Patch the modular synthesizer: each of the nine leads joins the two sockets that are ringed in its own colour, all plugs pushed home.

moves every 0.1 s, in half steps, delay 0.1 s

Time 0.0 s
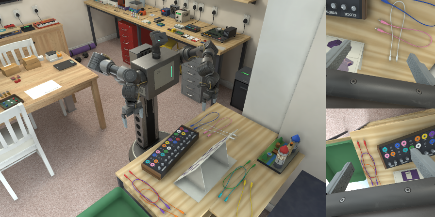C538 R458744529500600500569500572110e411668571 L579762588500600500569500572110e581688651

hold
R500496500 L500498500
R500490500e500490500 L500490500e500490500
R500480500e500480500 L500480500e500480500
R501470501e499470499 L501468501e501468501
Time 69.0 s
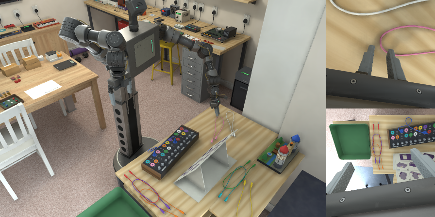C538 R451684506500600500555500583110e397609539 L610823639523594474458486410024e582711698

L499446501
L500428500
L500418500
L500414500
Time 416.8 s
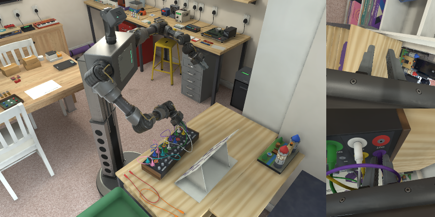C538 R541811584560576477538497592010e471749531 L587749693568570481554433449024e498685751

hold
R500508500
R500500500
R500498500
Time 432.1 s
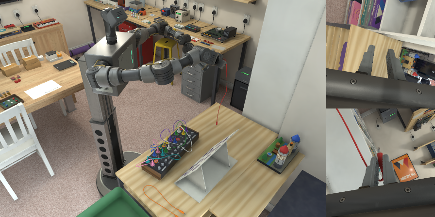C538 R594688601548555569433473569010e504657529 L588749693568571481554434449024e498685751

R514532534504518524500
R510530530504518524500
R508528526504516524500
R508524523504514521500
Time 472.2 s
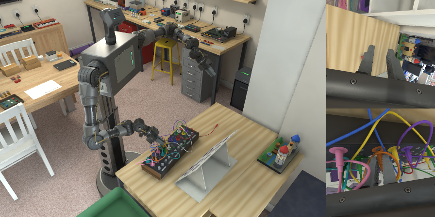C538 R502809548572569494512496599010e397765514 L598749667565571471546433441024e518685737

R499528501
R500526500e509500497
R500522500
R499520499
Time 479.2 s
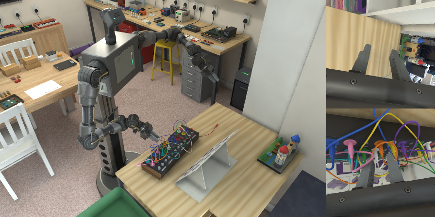C538 R489795549571570494510497599025e387764515 L607760655568568474540436434037e529695723

R554406492470460481500e554482438 L561550403530506485500
R584416488463452480500 L547552394533506487500
R584430482461450483500 L530554388534504489500e550534363
R574440475456450487500 L508558388535502493500
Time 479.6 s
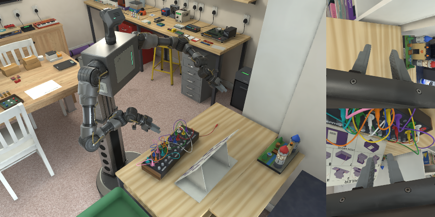C538 R500777547580560502483519597025e402756496 L618771635574566485531448420037e541704698

R562444464453452490500 L487556392538502496500
R550448448451454493500 L461566406541502502500
R540450435449456497500 L444576423540500506500
R530450417445460501500 L427584440538500510500
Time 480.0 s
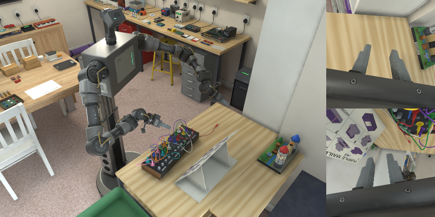C538 R513765539582556509456551574025e420731471 L614785614574567503529472409037e544713668

R521448398442466507500 L421586457537500512500
R508446383442472509500 L428586473530500510500
R497448374445478512500 L444580483520500509500
R485448371446484514500 L465572490511500506500
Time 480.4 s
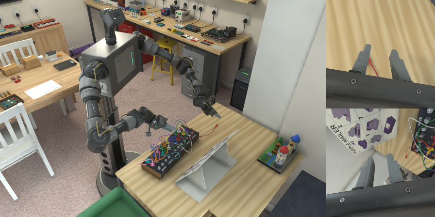C538 R516754517578562504441572536025e423706459 L600803605569570519530496405037e537724650

R474448371449490517500e482404470 L483562494
R463450371453496518500 L496550499501500501500
R454452374459502518500 L499536499
R451452379466506517500 L500516497
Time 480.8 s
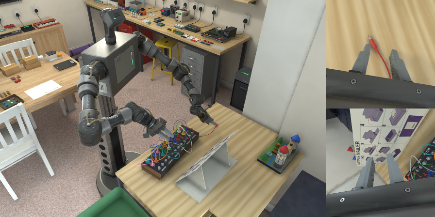C538 R510744491571569486431572506025e417689454 L596815604567571521530500405037e532729643

R456452384473506513500 L500504500
R477458399483504508500
R496468417491504506500
R507486442
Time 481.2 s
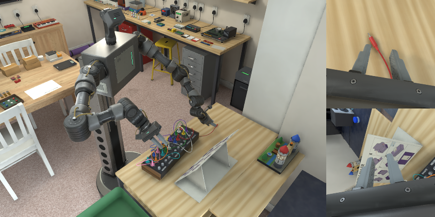C538 R503734468565571472426567496025e407682452 L596816604568571521530500405037e532729643

R509502466
R506506486
hold
hold
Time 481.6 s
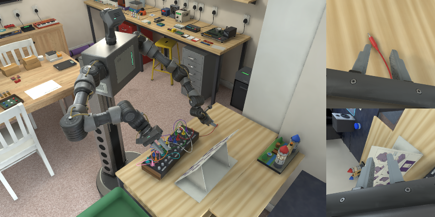C538 R505734462564571471425566497025e406683452 L596816604567571521530500405037e532729643

hold
hold
L508508506
R500500500 L515516513
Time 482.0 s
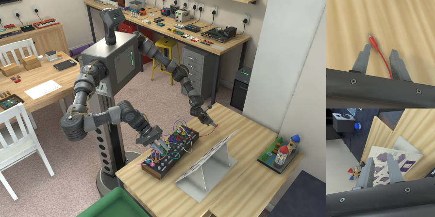C538 R505734462564571471425566497025e406683452 L596816604567571521530500405037e532729642

L525524520
L528528523
L525530520
L517528514
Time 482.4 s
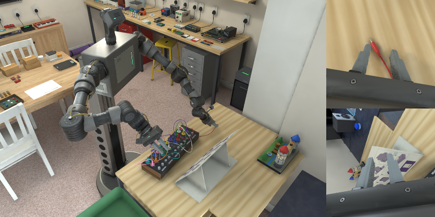C538 R505734462564571471425566497025e406683452 L602822608567571521530500405037e529731639

L508524506
L501520501500502500463
L500512500
hold
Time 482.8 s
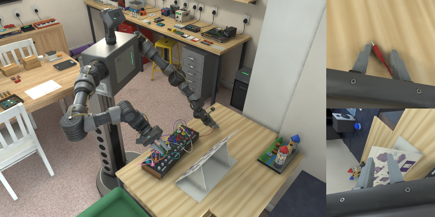C538 R504734462564571471425566497025e406683452 L603827609567571521529500404032e525734634

hold
hold
hold
hold
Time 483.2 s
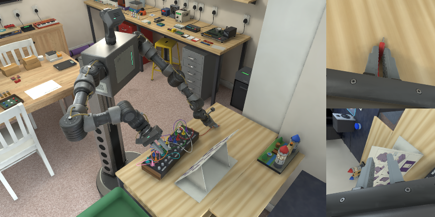C538 R504734462564571471425566497025e406683452 L603827609568571521529500404010e525734634

hold
L496490504497496500500
L490474504493492501500
L487454504489486503500
L483440506484482504500
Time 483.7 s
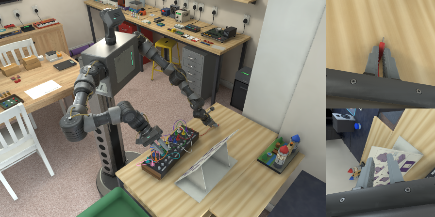C538 R505734462564571471425566497025e406683452 L602823610567572521533497406010e531731642

L483436506477478506500
L486438503470472504500
L489444503463466505500e515488555
L491444503458460505500e510492555
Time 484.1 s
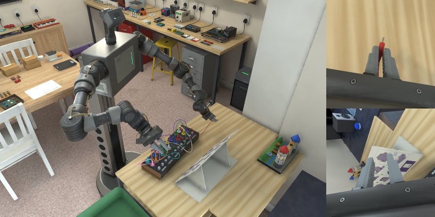C538 R504734462564571471425566497025e406683452 L598811610561577519549482415010e536727656

L493444501452458505500
L492444500450456507500
L487446501450456507500
L480446500449458505500
